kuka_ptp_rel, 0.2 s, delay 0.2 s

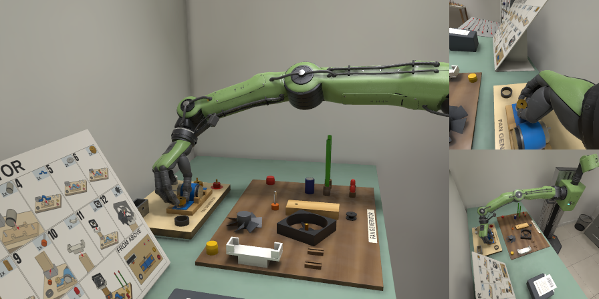R joints -49 96 29 63 125, 340 -732 59, 13 32 -94, 93 -37 0, 15, tips 14 31 124, 24 62 126, 6 60 124, -10 42 56. Torso joints 607. Base. Camera 1083 -176 428, -83 -48 -27, -49 87 -3

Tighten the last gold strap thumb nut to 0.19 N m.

PTP_REL {A1 0.76, A2 -0.57, A3 0.21, A4 -0.48, A5 1.23}
GRIP(0.4)
